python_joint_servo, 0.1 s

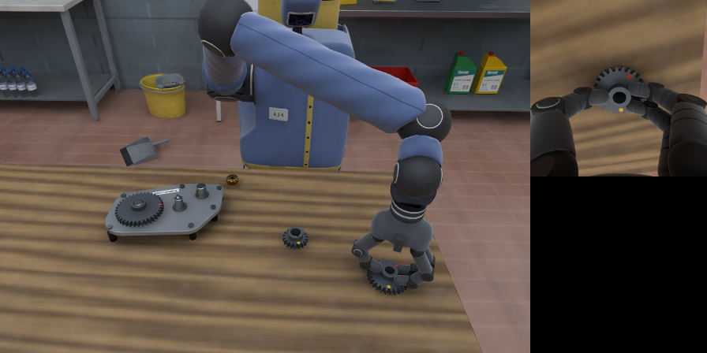R joints 127 -6 -118 77 -67 43 100, 783 218 875, 0 0 -100, 30 95 0, 26, tips 0 -25 157, 15 23 159, -15 23 159. Torso joints 381. Base. Camera 1334 2 1546, -79 -7 -61, -8 100 0
arm.servo_j([2.222, -0.105, -2.068, 1.345, -1.163, 0.749, 1.744])
arm.gripper.move(0.026)
arm.move_thumb(0.000, -0.025, 0.157)
arm.move_index(0.015, 0.023, 0.159)
arm.move_middle(-0.015, 0.023, 0.159)
torso.move(0.381)
base.move(0.000, 0.000, 0.000)

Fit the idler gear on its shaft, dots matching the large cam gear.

arm.servo_j([2.223, -0.107, -2.069, 1.343, -1.165, 0.752, 1.741])
arm.gripper.move(0.011)
arm.move_thumb(0.000, -0.009, 0.150)
arm.move_index(0.015, 0.008, 0.153)
arm.move_middle(-0.015, 0.009, 0.153)
